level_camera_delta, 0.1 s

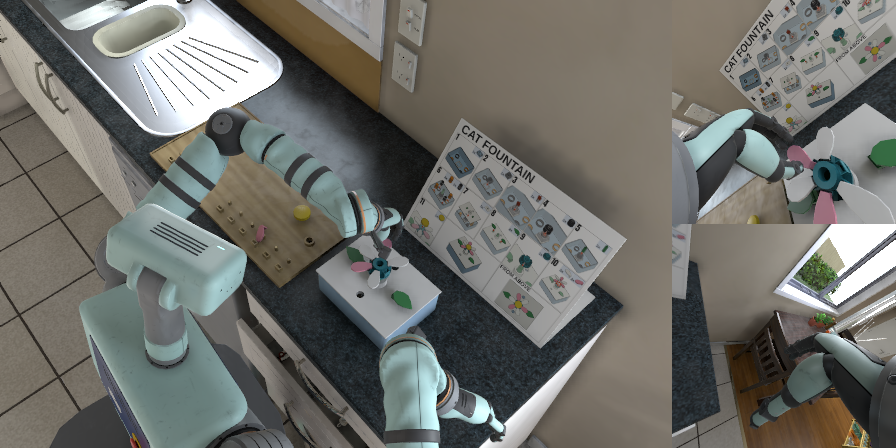R 193 985 349, 0 100 0, 97 0 -25, 81, tips 13 -10 103, 18 89 104, 3 90 105. L 103 1100 768, 0 100 -1, -65 -1 -76, 28, tips 13 -19 104, 20 -60 106, 5 -59 106. Base. Camera 1269, 0 80 59, 100 0 0

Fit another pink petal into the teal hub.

R500500500500500500500 L498500494499462501499t500501500i500501500m500500500 B500500500
